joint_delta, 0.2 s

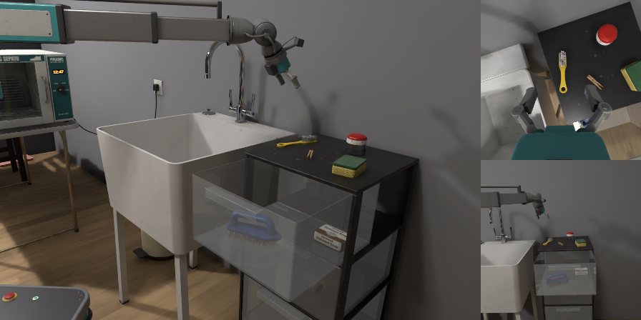R joints 78 209 180 12 -57 -21, 284 -948 1080, 28 -50 -82, -87 -49 0, 70. Torso joints 740. Camera -892 -804 1231, 94 1 -33, 2 -100 3

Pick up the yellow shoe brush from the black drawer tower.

R501499499504509497500 T472
